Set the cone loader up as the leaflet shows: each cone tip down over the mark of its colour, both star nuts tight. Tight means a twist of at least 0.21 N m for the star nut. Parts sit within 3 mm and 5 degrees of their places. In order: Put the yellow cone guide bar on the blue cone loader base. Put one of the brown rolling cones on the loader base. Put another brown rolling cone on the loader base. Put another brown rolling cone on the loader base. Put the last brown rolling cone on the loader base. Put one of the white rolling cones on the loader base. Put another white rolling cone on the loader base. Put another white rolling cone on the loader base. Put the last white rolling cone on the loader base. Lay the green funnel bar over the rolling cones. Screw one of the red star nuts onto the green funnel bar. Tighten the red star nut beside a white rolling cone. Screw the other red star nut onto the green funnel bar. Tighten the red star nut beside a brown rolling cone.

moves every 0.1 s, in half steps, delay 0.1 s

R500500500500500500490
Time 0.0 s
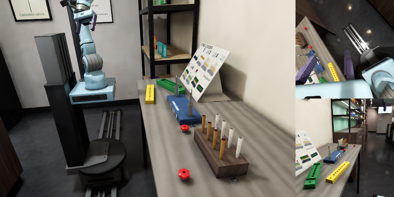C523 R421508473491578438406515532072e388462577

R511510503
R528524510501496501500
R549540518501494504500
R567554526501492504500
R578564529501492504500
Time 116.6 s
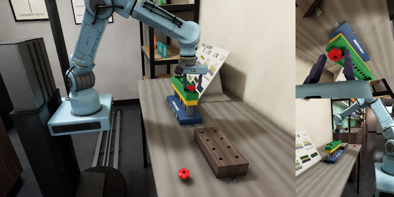C523 R538564424501600500401501512046e462481423

R501502480499398501500e495520462
R504500480500398503500
R506500483501402501500
R510500488501412501500
R512500492500430500500
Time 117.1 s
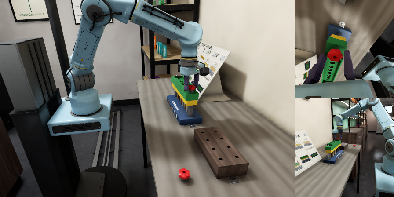C523 R539564419500600500430500428046e462486415

R511500501500454500500
R507502505500474500460
R504502504500488500460
R501500501500498500460
R500498500500500500464
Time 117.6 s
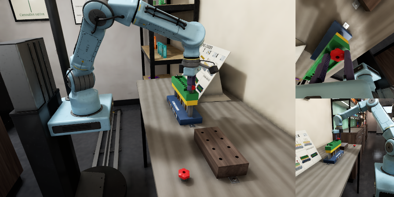C523 R541564420501600500449500414031e463488413

hold
hold
hold
hold
R497500503500530500500
R494500505500562500500
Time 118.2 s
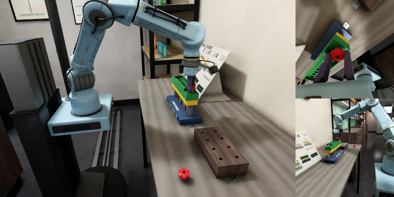C523 R540564420501600500442500418030e463487414

R494500508500584500500e501478534
R495498510500598500500e502474541
R498498513499604499500e502480538
R501498513499604499500
R504498513499604499500
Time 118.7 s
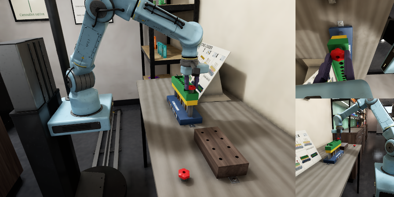C523 R539565423500600500400500494030e464482423

R505498512499604499500
R508498512497606497500
R511498509497606497500
R512498508497610497500
R514498506497610497500
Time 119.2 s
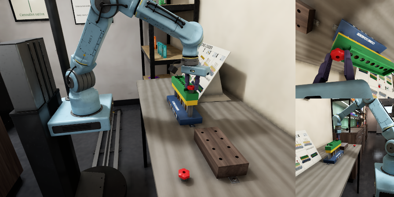C523 R541565426499600501441499581030e467480432

R515496502497608497500
R516496499497608497500
R516496497497610497500e513500520
R515496492497610497500
R513496491499610499500
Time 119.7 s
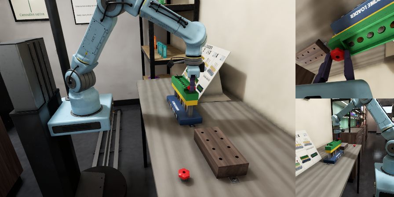C523 R545565426500600501539499592030e471480438

R512496489499608499500
R508496488497608500500
R506496486497610500500
R502496485499610499500
R499496484499610499500
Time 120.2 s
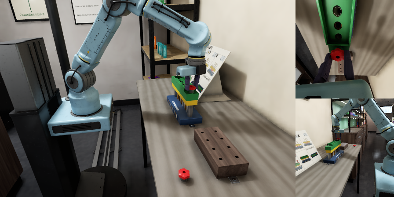C523 R547565423500600501599500515030e475481445

R497496484499610499500
R494496487499610499500e503500519
R492496488499610499500e501498518
R489494491499608499500
R486494494499610499500
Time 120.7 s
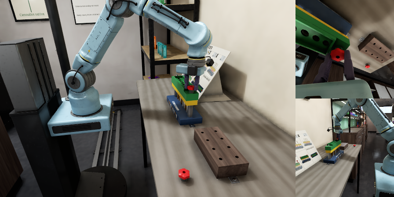C523 R545565420500600500564500423030e476481451

R486494497499610499500
R486494499500610500500
R486494502500610500500
R487494506499600499500
R490494507499592499500
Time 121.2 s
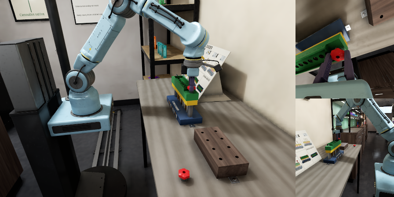C523 R541565419500600500469500405030e478481459

R491494508501574499500
R495494507501558499500
R495494507500542500500e508506533
R497494506501534499500e512510537
R497494506501526499500
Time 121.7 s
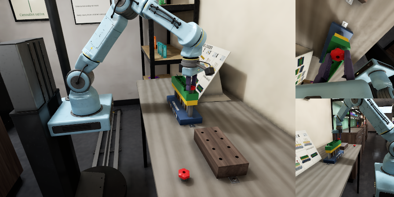C523 R540565420500600500426500433030e480483467

R498494504500518500500e506506522
R498494504500512500500
hold
hold
R499500501500500500500
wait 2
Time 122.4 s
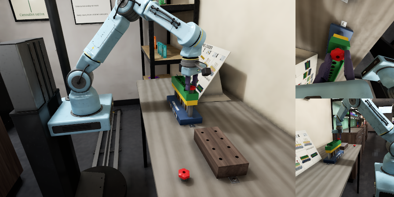C523 R540565421500600500421500439030e482484470

hold
R500500500
hold
hold
hold
R500500500500500500516
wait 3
R500498500
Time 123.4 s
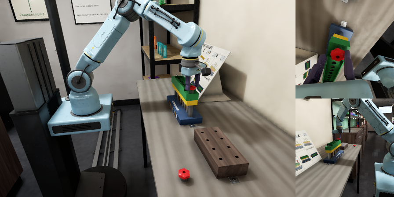C523 R540565420500600500421500439046e482484470

R497486500e495498507
R493472498e494496514
R492464494501494499500e495496513
R495462486500484500500e497496506
R494474470500458500500e494494481
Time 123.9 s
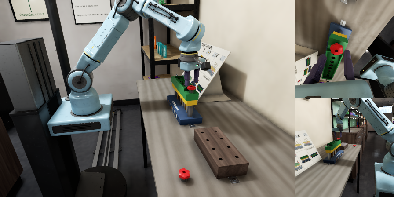C523 R538558419500600500424500435046e480483472

R491492454500430500500
R487506439500414500500
R488514433500404500500
R488520430499400501500
R486524429499398501500
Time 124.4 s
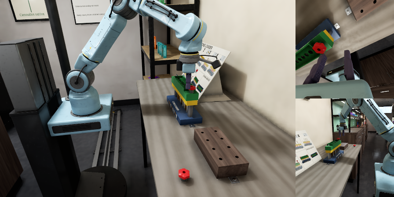C523 R535560403500600500493500400046e479482457

R486528429501398501500
R488530430501400501500
R486530431500400500500
R486532431500398500500
R485534430500398500500
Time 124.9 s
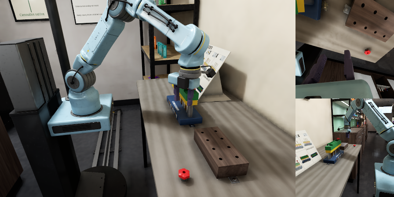C523 R531567384500600500577500437046e478485438

R488536430500398500500
R485536430499398501500
R486538431499400501500
R486540431500400500500
R486542429501398501500
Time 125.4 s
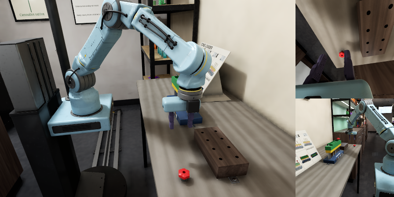C523 R528578365500600500596500526046e475493419

R486544431500400500500
R489546437500408500500
R490542450500428500500
R494536470500452500500
R498522486499474499500
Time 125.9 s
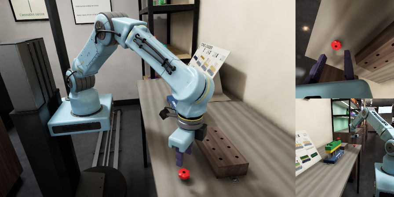C523 R525589351500600501553499585046e473504404

hold
R500502500
hold
R500500500
hold
R500500500499498501500
R499502501499492501500
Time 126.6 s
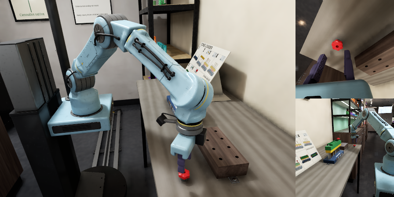C523 R525590350501600500550500587046e473504403

R499508501501488501500
R497522500501488501500e495510486
R496534498500490500500
R497534497
R499530496500498500500
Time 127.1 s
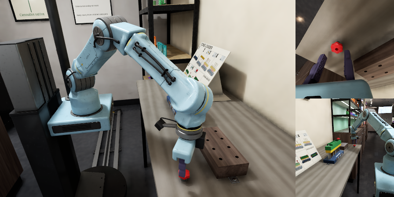C523 R524595350500600500542500591046e472507400

R497524494
R497518494
hold
R500502500
R499500501500500500460
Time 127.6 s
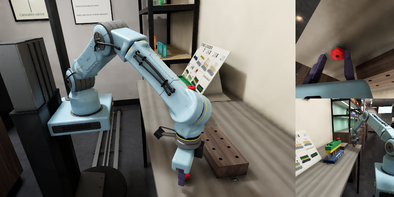C523 R524600349500600500541500591046e473509399

R500500500500500500460
R500500500500500500460
R500500500500500500469
hold
hold
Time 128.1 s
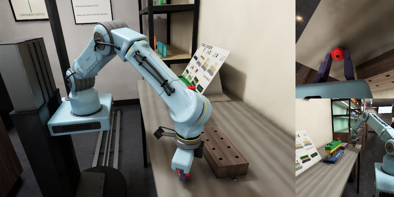C523 R524600349500600500541500591030e473509399

hold
R500476500
R501452504500496500500
R502428520500484500500
R505418538500470500500
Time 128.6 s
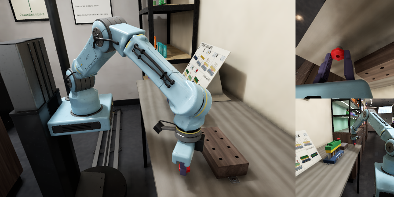C523 R524591351500600500537500593030e471504402

R510418559500454500500
R513428574501442501500
R514436587501432501500
R513444591500428500500
R513450594500424500500
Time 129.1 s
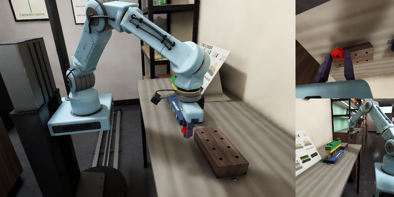C523 R527572371500600500482500598030e465489413

R514456596501422501500
R514460598501422501500
R512462600501422501500
R512464600500420500500
R512468600500420500500
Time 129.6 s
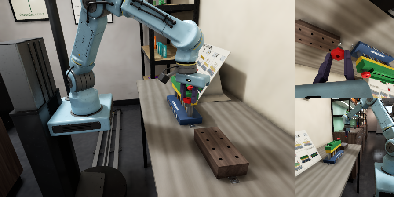C523 R531561398500600500420501560030e460479424

R511472601501420501500e485482525
R511474604501418501500
R509476602501418501500
R509478602501418501500
R509482605501416501500
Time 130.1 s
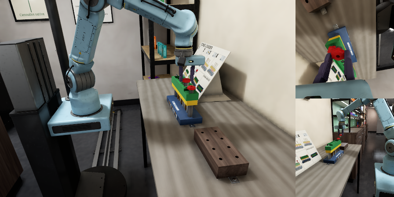C523 R533554426500600500401500486030e457474432

R508484604500416500500
R506486605500416500500
R508488607501414501500
R506494608501412501500
R505500606501414501500
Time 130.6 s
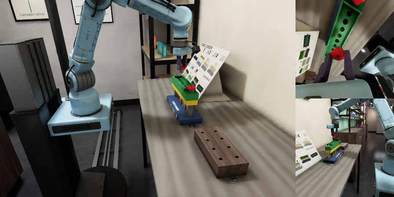C523 R535550455500600500442500419030e460473438

R505508601500418500500e531514507
R506518589500426500500
R503526562501448501500
R500528535501472501500
R501518513500488500500
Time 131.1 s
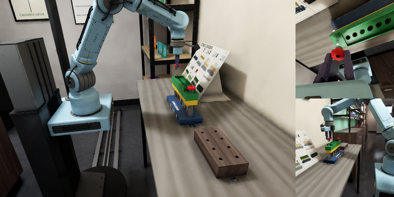C523 R536555475500600500495500400030e467477440

hold
hold
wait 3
R500500497
hold
hold
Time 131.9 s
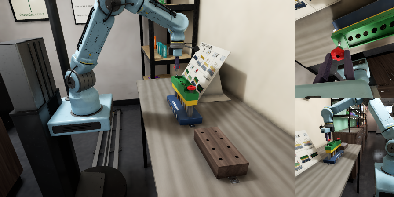C523 R536556475500600500496500400030e468477440

hold
R500502500
R501508501
R500512503
R500512503
R500510500
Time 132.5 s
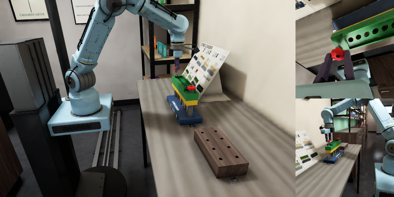C523 R536558475500600500496500400030e469478440

R500510500
R500510500
R500512500
R500512500
R500512500
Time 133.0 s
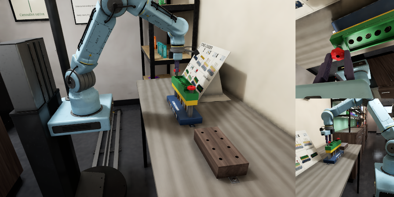C523 R536561475500600500496500400030e470479439

R500512500
R500512500
R500510500
R499508501
hold
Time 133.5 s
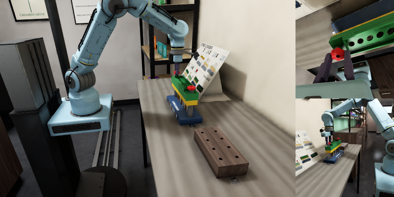C523 R536563475500600500496500400030e471480439

hold
R496506501500530500500
R493504501500560500500
R491502502500582500500
R490502507500598497500
R491502508500606497500
